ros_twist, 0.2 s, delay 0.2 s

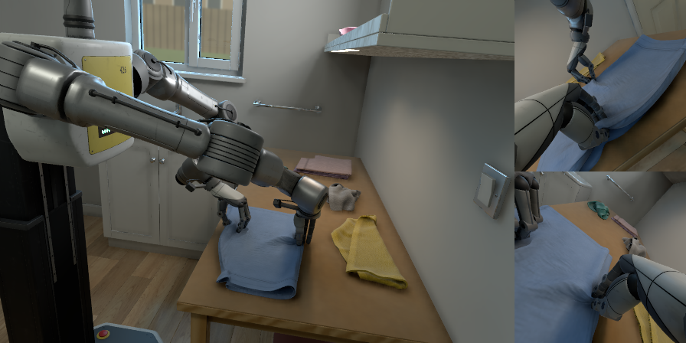R 627 156 819, 0 4 -100, 9 100 4, 0, tips 16 36 134, 24 49 134, 6 53 136, -11 51 132. L 416 177 818, 14 -2 -99, -99 9 -14, 14, tips 16 -35 133, 24 -66 135, 6 -65 135, -11 -62 131. Base. Camera 577 -807 1363, -10 94 -33, 99 13 8

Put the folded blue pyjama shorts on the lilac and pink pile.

right_twist: {linear: {x: 0.000, y: 0.000, z: 0.000}, angular: {x: 0.00, y: 0.00, z: 0.00}}
right_gripper: {position: 0.000}
right_thumb: {thumb_x: 0.000, thumb_y: 0.000, thumb_z: 0.000}
right_index: {index_x: 0.000, index_y: 0.000, index_z: 0.000}
right_middle: {middle_x: 0.000, middle_y: 0.000, middle_z: 0.000}
right_ring: {ring_x: 0.000, ring_y: 0.000, ring_z: 0.000}
left_twist: {linear: {x: 0.016, y: -0.003, z: 0.006}, angular: {x: 0.00, y: 0.00, z: 0.00}}
left_gripper: {position: 0.016}
left_thumb: {thumb_x: 0.000, thumb_y: 0.000, thumb_z: 0.000}
left_index: {index_x: 0.000, index_y: 0.000, index_z: 0.000}
left_middle: {middle_x: 0.000, middle_y: 0.000, middle_z: 0.000}
left_ring: {ring_x: 0.000, ring_y: 0.000, ring_z: 0.000}
cmd_vel: {linear: {x: 0.000, y: 0.000}, angular: {z: 0.00}}
